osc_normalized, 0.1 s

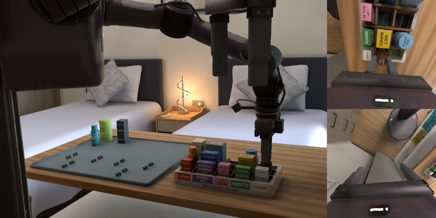R 290 -386 404, 0 0 -100, 0 100 0, 110. L 596 127 96, 0 1 -100, 61 79 0, 29. Base. Camera 105 -828 448, 19 96 -19, 98 -20 -4

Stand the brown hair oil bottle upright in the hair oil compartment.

[0.000, 0.000, 0.000, 0.000, 0.000, 0.000, -1.00, 0.000, 0.000, 0.000, 0.000, 0.000, 0.000, 0.35, 0.000, 0.000, 0.000]
